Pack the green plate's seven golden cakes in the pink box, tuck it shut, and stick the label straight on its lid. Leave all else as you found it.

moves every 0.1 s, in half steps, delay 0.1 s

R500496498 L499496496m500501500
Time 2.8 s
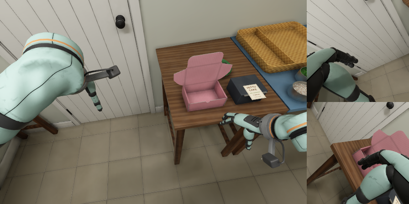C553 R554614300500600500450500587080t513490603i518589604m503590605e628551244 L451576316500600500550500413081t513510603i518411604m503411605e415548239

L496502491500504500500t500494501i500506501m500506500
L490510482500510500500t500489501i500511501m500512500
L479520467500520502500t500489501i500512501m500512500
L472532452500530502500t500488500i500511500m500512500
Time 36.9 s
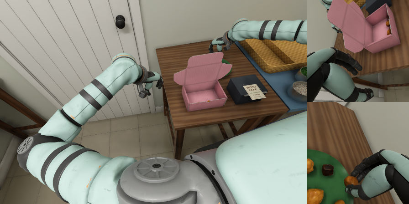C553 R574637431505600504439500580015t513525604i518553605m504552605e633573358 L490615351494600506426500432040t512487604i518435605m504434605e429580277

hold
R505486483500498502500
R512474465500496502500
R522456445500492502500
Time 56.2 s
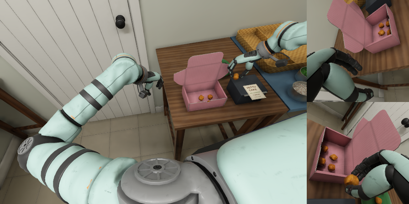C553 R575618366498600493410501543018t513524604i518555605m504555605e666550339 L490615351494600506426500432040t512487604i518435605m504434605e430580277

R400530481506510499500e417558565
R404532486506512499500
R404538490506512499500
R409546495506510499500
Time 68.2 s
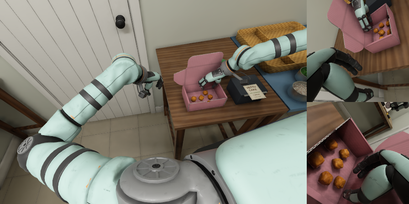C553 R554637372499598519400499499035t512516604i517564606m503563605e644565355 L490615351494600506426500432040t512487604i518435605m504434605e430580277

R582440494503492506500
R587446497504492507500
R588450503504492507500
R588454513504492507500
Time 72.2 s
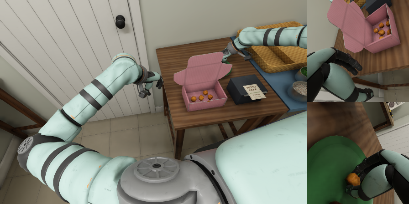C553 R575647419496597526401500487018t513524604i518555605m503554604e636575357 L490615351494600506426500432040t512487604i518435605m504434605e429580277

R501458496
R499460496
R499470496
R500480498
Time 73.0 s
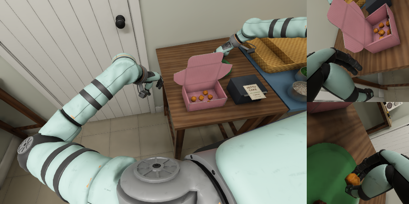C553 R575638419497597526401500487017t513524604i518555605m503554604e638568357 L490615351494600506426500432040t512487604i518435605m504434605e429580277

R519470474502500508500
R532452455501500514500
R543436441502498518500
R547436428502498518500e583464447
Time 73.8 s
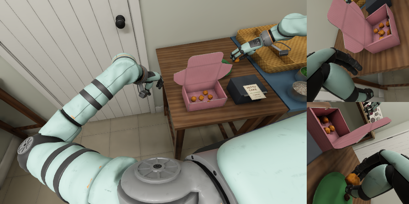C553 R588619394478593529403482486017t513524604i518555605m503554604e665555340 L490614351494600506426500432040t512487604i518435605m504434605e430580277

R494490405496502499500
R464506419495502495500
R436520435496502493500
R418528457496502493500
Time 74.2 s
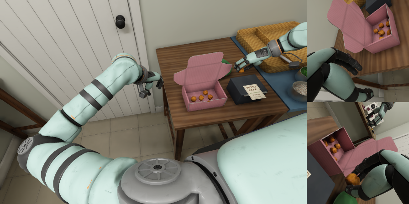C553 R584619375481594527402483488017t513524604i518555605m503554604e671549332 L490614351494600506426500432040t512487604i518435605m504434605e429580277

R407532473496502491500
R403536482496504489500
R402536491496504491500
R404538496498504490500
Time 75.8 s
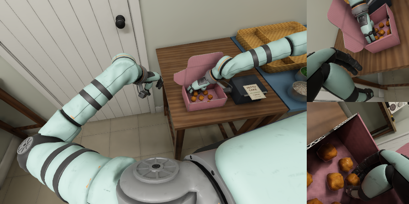C553 R539648371499598522400500495020t512523604i518556605m503555604e629575359 L490615351494600506426500432040t512487604i518435605m504434605e429580277

Rt500495500i500506500m500505500
hold
Rt501496500i500503500m500504501
hold
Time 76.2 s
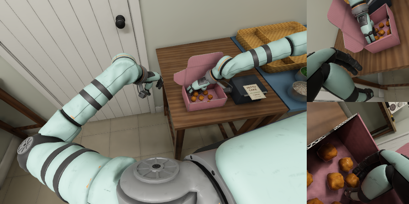C553 R539648371499598522400500495029t512519604i518562606m503560604e630575359 L490615351494600506426500432040t512487604i518435605m504434605e429580277

hold
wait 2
R502486498 L505496503502506500500
R502472498t500498500i500502500m500503500 L509496506502514498500
R502456498500498500500t500496500i500504500m500504500 L514496511503524495500
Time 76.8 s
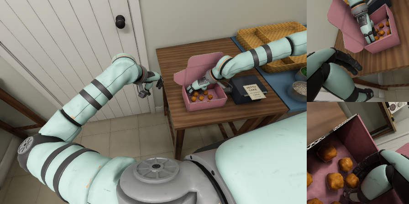C553 R540647371499598522400500495032t513517604i518562606m503561605e630574359 L490615352494600507425501434040t512487604i518435605m504434605e430580278

R507444496500496502500 L520496517505532493500
R523446491501488506500 L522494518507534493500
R540454484500480508500 L522494520507536493500
R553460481500476508500 L522494520505536493500
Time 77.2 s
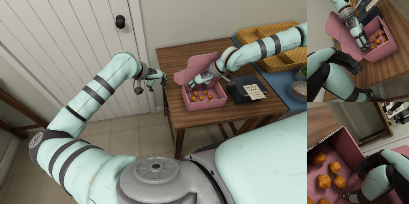C553 R542637370496597522401498490039t513514604i518565606m503565605e634566359 L494614355501599511412506452040t512487604i518435605m504434605e432583282

R560464482500474508500 L522494518505536493500
R560464486498476509500 L522494518507536493500
R559466490498476509500 L520496520507536493500
R558468497498474509500 L520496520505536493500
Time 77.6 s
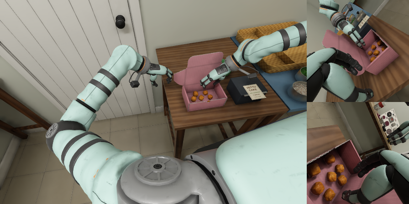C553 R554628367486597520404492472039t513513604i518566606m503565605e646556355 L499614360511599513403513479040t512487604i518435605m504434605e438585289

R558470503498474509500 L520496520505536493500
R555472512496474509500 L520496519507534493500
R553474520495474507500 L520494519507534493500
R548474527495474507500 L520494520505536493500
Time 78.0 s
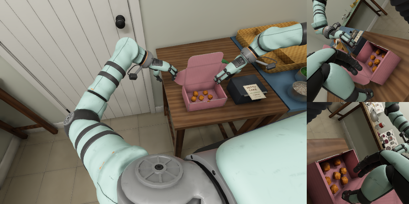C553 R566622367476596515412485454039t513513604i518566606m503565605e658557346 L504613365520597512402520507040t512487604i518435605m504434605e445586298

R541472535493474507500 L520496520505536493500
R532470541493474507500 L520496520507534493500
R523470544493474505500e475524519 L518496519507534495500
R516474538494480503500e473534520 L515496513505528495500
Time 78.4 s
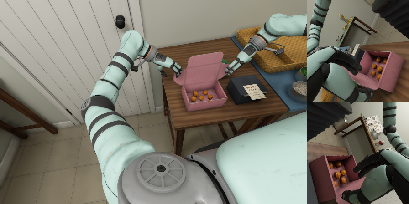C553 R576616375468594505425477438040t513513604i518566606m503565605e659559345 L509613370529595509409525534040t512487604i518435605m504434605e455584308

R509482525496486501500e478540512 L510496508504520497500
R502490510e483528509 L505494503502510500500
R500496500e493512504
hold
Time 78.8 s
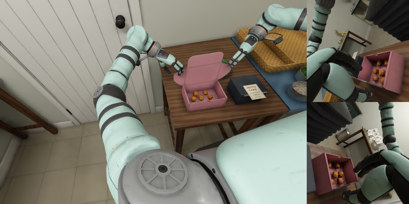C553 R578613382465594498433474431040t513513604i518566606m503565605e656566348 L512612373533594507417526549040t512487604i518435605m504434605e462582314

R497496496
hold
hold
hold
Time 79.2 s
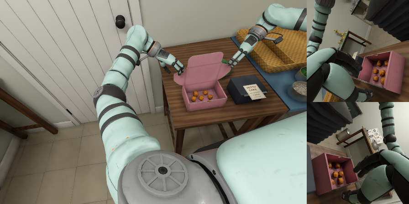C553 R578613381466594498432474431040t513513604i518566606m503565605e655566348 L512612373533594507417526549040t512487604i518435605m504434605e462581314

R498496498 L499498496
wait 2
R499498496
hold
R500498498 L499498496
R498500498e490498502 L499500496e513494502
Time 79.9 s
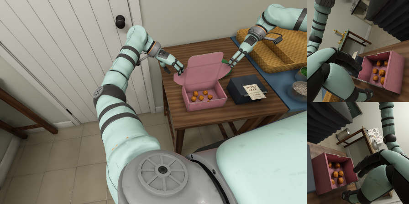C553 R578613382466594498432474431040t513513604i518566606m503565605e655566348 L512613373533594507417526549040t512487604i518435605m504434605e462582314

Re488492500 Le518484500
R499496496500500500500e487488498 L499496496e522476500
Re487490498 L499498496e522478500
Re490490500 Le520478500
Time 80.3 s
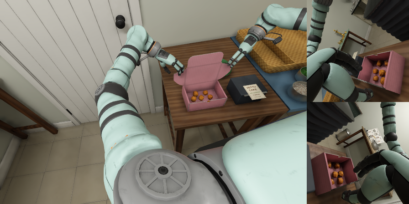C553 R578613382466594498433474431040t513513604i518566606m503565605e654564348 L512612373533594507417526549040t512487604i518435605m504434605e464579313

R500496498 L500496498
Re494498501 L500496498e509492502
hold
R497496496
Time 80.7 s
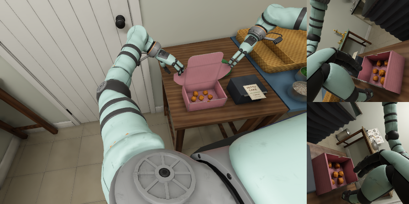C553 R578613382466594498433474431040t513513604i518566606m503565605e653563347 L512612373533594507417526549040t512487604i518435605m504434605e466576313

hold
hold
R504494497500498500500 L497496494
Re496508501 L497496494502502498500
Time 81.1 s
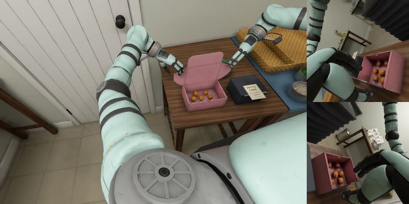C553 R578613381466594498433474431040t513513604i518566606m503565605e653563347 L512612373533594507417526549040t512487604i518435605m504434605e466576313

R478496494e486524503 L516498499
R455500490502502500500e475536507 L535500503500498500500
R456500492e475528507 L538502505
R468500492500504500500 L531500502500498500500
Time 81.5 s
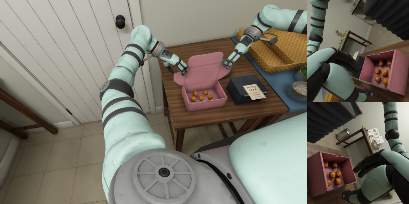C553 R572613381466594498433474431040t513513604i518566606m503565605e651567347 L517613373533594507417526549040t512487604i518435605m504434605e468576314

R480498494500516500500 L520498496500486500500
R490498492500528500500 L509498494500470500500
R496496491500534500500 L504496491502466500500
R496496491500536500500 L502496491502464500500
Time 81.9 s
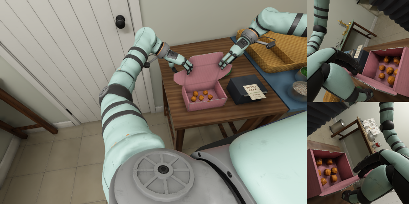C553 R569614380466594503423474442040t513513604i518566606m503565605e652569346 L521614374532594512410526536040t512487604i518435605m504434605e467579311

R498496490500536500500 L502498491500464498500
R498496490500536500500 L502498489500464498500
R498496488500536500500 L504498489500464500500
R495498487500536500500 L506496489500464500500t501500501
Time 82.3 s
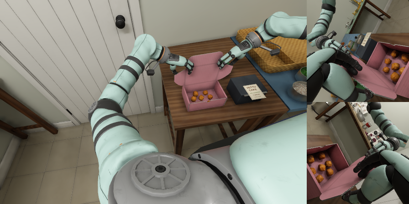C553 R568613379469594512410474466040t512513604i518566606m504566605e659567341 L521613372527594520404525510040t512487604i518435605m504434605e459585304

R495498487500536500500e518474490 L506498487500464500500
R493498487502534500500e513468495 L506498489500466500500t502500501
R492498489502534500500m500501500 L508498490500466498500t503500500
R492498489500534500500t501502500i500499500m499500500 L509498492500468498500t502498500i500502500m500502500
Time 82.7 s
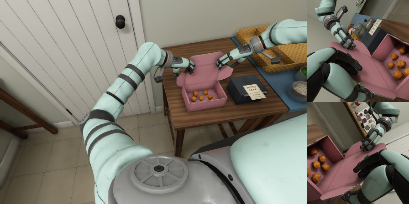C553 R567614377474594521404475491040t512513604i518566606m504565605e663561339 L523613371520594527405525483040t511487605i518435605m504434605e454588297

R494498489500532500500t501506500i500496500m500499500 L506500491500468500500t502495499m500501500
R494498489500530500500t502508499i500495499m500498499 L506498491502468500500t501493499i500504500
R494498489500530500500t502505500i500497500m500499500 L507498493502470500500t501495499i500502500
R494496491500530502500t501505500i500498500m500498500 L507498493500470500500t501496500i500502500m500501500
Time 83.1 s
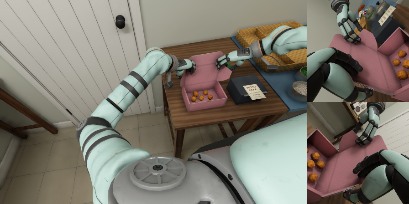C553 R566614375479594526404475514033t512517604i518562605m504564605e664559338 L524614369514594531412526461034t512483604i518437605m504435605e452590293

R495496493500528502500t501505500i500498500m500498500 L507498493500474500500t501496500i500502500m499502500
R495498493500520500500t501505499i500497499 L507498493500480500500
R492498491500504500500t501501500i500500499 L507498493500496500500t501497500i500502500m500502500
R492498489502490500500t501503500i500498500m500497500 L507498493500512500500t501497500i500502500m500502500
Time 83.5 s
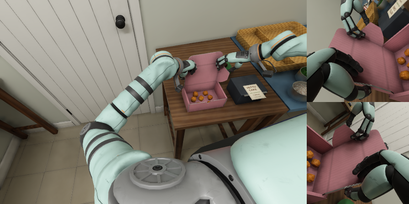C553 R565614373483594529408475530027t512521604i518559605m504562605e664567336 L526614368508594533419526447029t512480604i518439605m503437605e453593291

R494498489500482500500 L506498491500520500500i500502500m500502500
R496498491500478500500t501502499i500499500m500498500 L506498491500522500500
R496498493500478500500t501504499i500498500m500499500 L505498493500522500500t501496499i500502499
R498500490500478500500t501503499i500499500 L503500493500522498500t501497499
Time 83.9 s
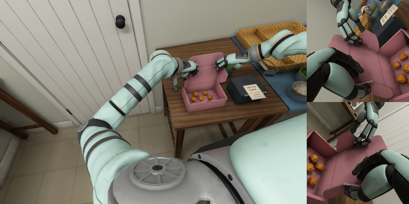C553 R564614372479594527405474517025t512521604i518558605m504559605e664564337 L527614367513594531412526459026t512479604i518442605m503439605e452591292

R496502491499476506500t501506499i500497500m500499500 L503502493503522493500t501494499i500503500m500501500
R495502493500478510500t501506499i500497500m500498500 L503502495504520489500t501494499i500503500m500502500
R498500498502488508500t501506499i500497499 L502500498503512493500t501494499
Rt501507499i500495499m500496500 L500500498502504498500t501493498i500504499m500504499
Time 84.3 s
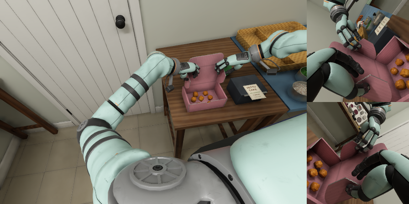C553 R563615370471593523405470501018t513526603i518555605m504558605e663558339 L528615366522593530409531473019t513474603i518445605m503441605e452591292

Rm500496499 Li500504499
Rt500502500i500499500m500498500 Lt500498500i500501500m500502500
Rt500503499i500499500m500499500 Lt500497500i500501500m500501500
Rt500503499i500499500m500499500 Li500501500m500501500
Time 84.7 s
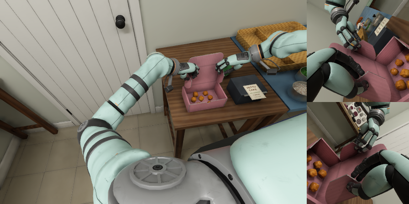C553 R563615371470593523405469501011t514529603i518552604m504555604e663557339 L528615366523592531409531474013t513471603i518448604m503444604e452591292

Rt500505499i500497500m500497500 Lt501495499i500503500m500503500
Rt500505499 Lt501495499
Rt500505499i500497500 Lt501495499i500503500m500503500
Rt500505499i500497499m500498499 Lt501495499i500503499m500503500
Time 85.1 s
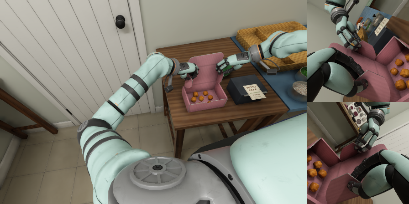C553 R563615371470593523405469501006t513532602i518549604m504552605e663557339 L528615366523592531409531474007t513468602i518450604m503446604e452591292

Rm500498499
Rt500504499i500498499m500497499 Lt500496499i500502499m500502500
Rt500502499m500499500 Li500502500
R499498496t500499501i500502501m500500501 Lt500496499m500501500
R500500492504502499500t500498501m500501501 L500498492502500502500m500501500
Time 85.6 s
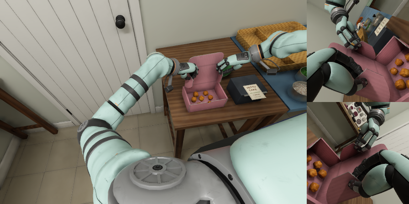C553 R563615371470593523405469501001t513534602i518547603m504549604e663557339 L528615366523592531409531474002t513466602i518453603m503449604e452591292

R500502488508502500500 L502502487507498503500i500503500m500502500
R500504482510502500500t500501500i500500501e506520491 L503504483511496504500t501496499i500503499
R500506478514504499500i500499500m500499500e511534484 L504506479515496503500t501495499
R501510475518506500500t501503499i500498500e513556471 L503512475517494505500i500503499m500501500
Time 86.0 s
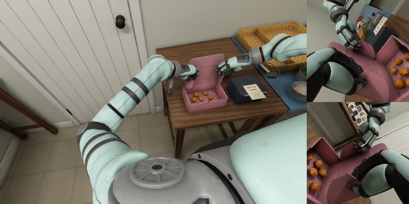C553 R563616369471591528405469500005t513532603i518549604m504550604e665560338 L529616364521591535408531474001t513466602i518453604m504451604e451593290

R501514473523508502500t501504499i500497499e513568463 L505516475520494506500
R501518473525508501500t501505498m500499499e510576457 L505518473524494506500i499504499m500501500
R501520473524508499500t501505498i500498499m500498499 L505522475526492507500m500501500
R503522475526508499500 L504524477524490508500t501496499i499505499
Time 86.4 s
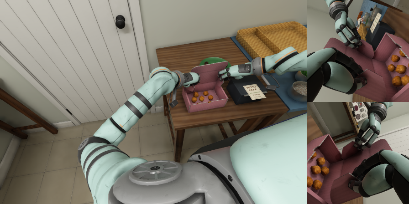C553 R564619364472586544405469501001t513534603i518547604m504549604e668574330 L529619359515585550408531475000t513464603i518453604m504452604e452600281

R504524479529508501500t501505499i500497499 L502526477524492508500t501495498i500505498
R506524480529510501500m500499500 L500528480526492507500m500501499
R507526482527510501500t500504499 L496528480526492507500m500502499
R507526484524508499500i499496499m500498500 L495528483524492508500
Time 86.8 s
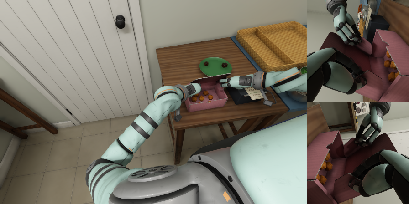C553 R565625360476575562405469501000t513535603i518546604m504548604e668591316 L530625355507575566408531475000t513464603i517454604m504452604e456610269

R506524487524508499500t500503499i499497499 L495528487522492508500i500504499
R502522489522508500500t501502500i500499500m500498500 L498524490522492506500t502495499
R502520491520506500500 L500522492520492506500
R501514494516504501500 L501516494515494505500t503494498
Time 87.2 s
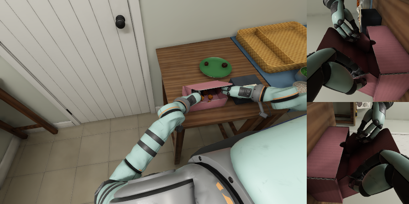C553 R566631358481563576405469501000t512534603i517545604m504548604e666602301 L529630352500562578408531475000t512465603i518455604m503451604e462617257

R499508494512504500500t501504498i500498499m500497499 L499510496511496504500
R499502496t501502499i499500500m500498499 Lt503493498
L500500500
Rt501504499
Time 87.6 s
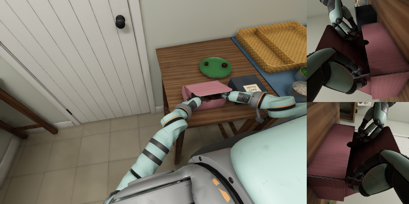C553 R567633357483555582405469501000t512534603i518545604m504548605e663607293 L528633352495555583408530475000t512465603i518455604m503451604e466620252

Rt501503499
Ri501500500
hold
Lt502497499i500502499m500502500
Lt499500500i500501500m500501500
Lt500501500i500499500m500499500
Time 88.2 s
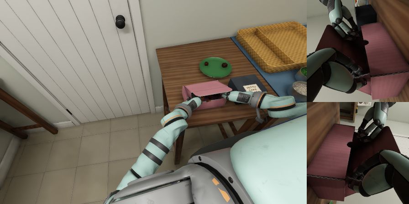C553 R567633357483555581405469501001t512533603i518545604m504548605e663607293 L529633352495555583408530475000t512464603i518455604m503451605e467620252

Lt500502500i500498500m500498500
Lt501502500i500497500m500497500
Lt501503500i500496500m500497500
R500498498 Lt501503500
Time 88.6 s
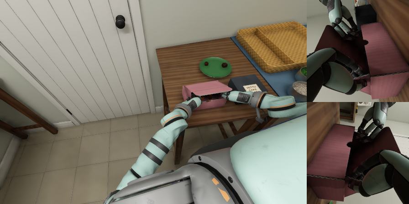C553 R567633357483555581405469501001t512533603i518545604m504548605e663607293 L528633352495555583408530475003t511467603i518453604m503449605e467620252

Lm500500499
Lm500501500
Lm500501500
Rt502502500 L500492490
